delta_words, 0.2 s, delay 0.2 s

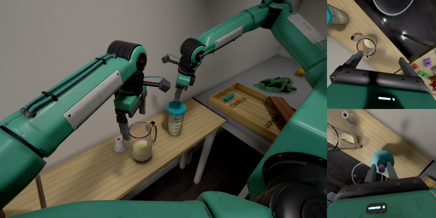R 68 410 590, -20 98 4, 16 0 99, 33. L -83 358 367, 0 100 0, -28 0 -96, 110. Base. Camera 641, 1 64 77, 100 -2 0

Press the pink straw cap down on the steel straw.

R up 16 L right 0 B500500500
